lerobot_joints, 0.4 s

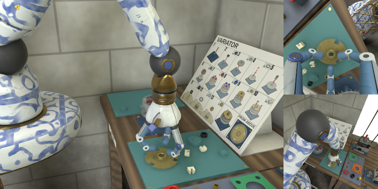R joints 30 34 10 119 -13 27 -123, 432 -143 840, 0 0 -100, -39 92 0, 38, tips 0 -28 133, 23 13 133, -23 13 133. Torso joints 544. Base. Camera 205 -702 1265, 26 88 -40, 96 -29 0
{"j1.pos": 29.8, "j2.pos": 34.4, "j3.pos": 10.5, "j4.pos": 119.1, "j5.pos": -13.0, "j6.pos": 27.3, "j7.pos": -122.7, "grip.pos": 27, "thumb_x.pos": 0.0, "thumb_y.pos": -27.5, "thumb_z.pos": 132.7, "index_x.pos": 23.0, "index_y.pos": 13.2, "index_z.pos": 132.6, "middle_x.pos": -23.2, "middle_y.pos": 13.2, "middle_z.pos": 132.6, "t1.pos": 544.4, "forward.pos": 0.0, "left.pos": 0.0, "turn_left.pos": 0.0}

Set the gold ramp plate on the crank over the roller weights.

{"j1.pos": 29.1, "j2.pos": 37.5, "j3.pos": 9.4, "j4.pos": 119.1, "j5.pos": -14.1, "j6.pos": 24.3, "j7.pos": -121.9, "grip.pos": 27, "thumb_x.pos": 0.0, "thumb_y.pos": -27.4, "thumb_z.pos": 132.8, "index_x.pos": 23.3, "index_y.pos": 13.2, "index_z.pos": 132.8, "middle_x.pos": -23.5, "middle_y.pos": 13.2, "middle_z.pos": 132.7, "t1.pos": 544.4, "forward.pos": -0.1, "left.pos": 0.0, "turn_left.pos": 0.0}
